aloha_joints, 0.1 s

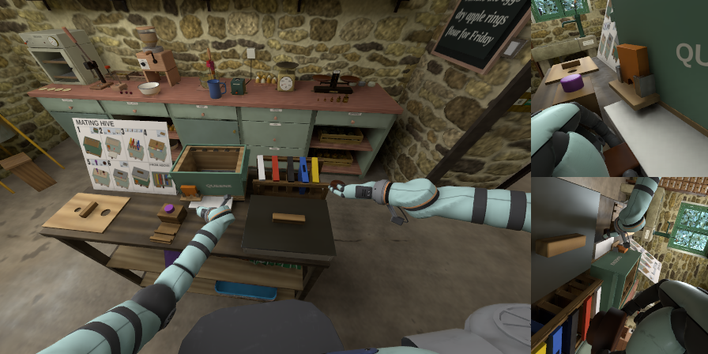R joints 37 95 -64 125 -18 -5 35, 435 -299 1131, 82 -6 -58, 8 100 1, 23, tips 13 22 104, 13 76 106, 5 38 53. L joints 27 2 -23 60 -16 -83 154, 557 186 899, 57 -5 -82, -19 -98 -7, 15, tips 14 -20 91, 14 -57 93, 5 -38 52. Torso joints 431. Base. Head -6 45. Camera 75 -11 1567, 70 -8 -71, -11 -99 0
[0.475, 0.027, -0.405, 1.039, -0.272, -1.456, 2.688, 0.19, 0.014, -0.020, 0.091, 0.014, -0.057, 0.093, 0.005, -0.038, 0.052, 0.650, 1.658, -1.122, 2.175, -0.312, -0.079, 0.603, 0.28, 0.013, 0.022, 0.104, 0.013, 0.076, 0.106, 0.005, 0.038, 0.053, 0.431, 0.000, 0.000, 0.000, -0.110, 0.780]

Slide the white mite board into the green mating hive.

[0.560, 0.016, -0.396, 0.909, -0.278, -1.398, 2.709, 0.01, 0.015, -0.035, 0.084, 0.017, -0.041, 0.084, 0.005, -0.038, 0.053, 0.646, 1.659, -1.118, 2.176, -0.314, -0.079, 0.603, 0.10, 0.015, 0.040, 0.098, 0.014, 0.056, 0.105, 0.005, 0.038, 0.053, 0.431, 0.000, 0.000, 0.000, -0.110, 0.780]
